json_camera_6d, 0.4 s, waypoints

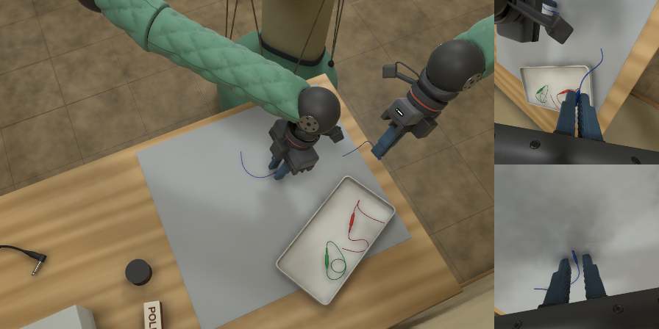R 66 12 988, -30 53 79, 43 81 -39, 18. L 265 -30 887, -42 66 62, 75 -14 65, 6. Camera 914, -1 -43 -90
{"right": {"position": [0.066, 0.012, 0.988], "rotation": [0.851, -0.230, 0.472, 0.434, 0.814, -0.386], "gripper": 0.018}, "left": {"position": [0.265, -0.030, 0.887], "rotation": [-0.515, -0.739, 0.435, 0.747, -0.138, 0.651], "gripper": 0.006}}

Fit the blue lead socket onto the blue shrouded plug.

{"right": {"position": [0.066, 0.013, 0.989], "rotation": [0.851, -0.230, 0.472, 0.434, 0.814, -0.386], "gripper": 0.000}, "left": {"position": [0.265, -0.029, 0.887], "rotation": [-0.515, -0.738, 0.435, 0.747, -0.137, 0.651], "gripper": 0.000}}
